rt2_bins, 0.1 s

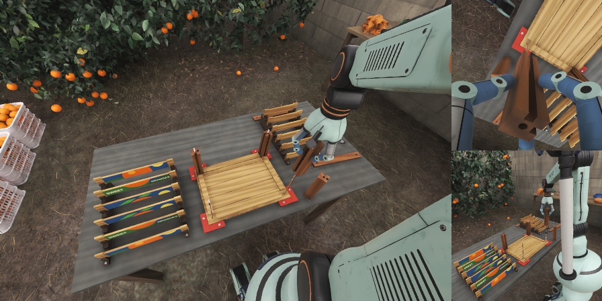R 270 -153 305, -1 -1 -100, 100 1 -1, 35, tips 0 -25 146, 22 12 146, -23 13 146. Base. Head -18 52. Camera 44 186 721, 59 -20 -79, -32 -95 0

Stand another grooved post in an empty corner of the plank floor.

0 128 128 127 128 128 128 220 128 128 128 128 128 128 128 128 128 128 128 128 128 128
